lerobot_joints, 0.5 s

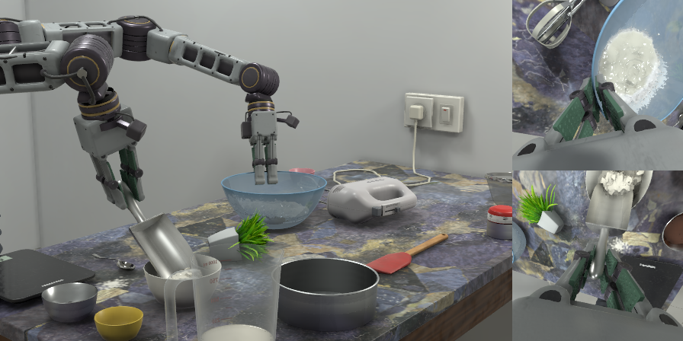R joints 87 2 -80 43 96 -85 53, 714 67 164, -5 31 -95, -23 -93 -29, 21. L joints 107 79 -121 80 111 -61 44, 595 585 82, 27 -23 -93, 72 -60 36, 6. Torso joints 262. Camera 1694 -743 472, -63 74 -21, 76 65 0
{"right_j1.pos": 87.0, "right_j2.pos": 2.3, "right_j3.pos": -80.3, "right_j4.pos": 42.9, "right_j5.pos": 96.3, "right_j6.pos": -84.5, "right_j7.pos": 52.9, "right_grip.pos": 19, "left_j1.pos": 107.4, "left_j2.pos": 78.8, "left_j3.pos": -120.9, "left_j4.pos": 79.5, "left_j5.pos": 111.0, "left_j6.pos": -61.4, "left_j7.pos": 43.9, "left_grip.pos": 5, "t1.pos": 261.6}

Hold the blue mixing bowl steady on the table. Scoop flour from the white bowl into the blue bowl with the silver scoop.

{"right_j1.pos": 86.6, "right_j2.pos": 8.2, "right_j3.pos": -87.5, "right_j4.pos": 56.8, "right_j5.pos": 89.8, "right_j6.pos": -73.8, "right_j7.pos": 54.3, "right_grip.pos": 0, "left_j1.pos": 107.4, "left_j2.pos": 79.3, "left_j3.pos": -120.7, "left_j4.pos": 79.7, "left_j5.pos": 111.5, "left_j6.pos": -61.2, "left_j7.pos": 43.5, "left_grip.pos": 0, "t1.pos": 260.9}
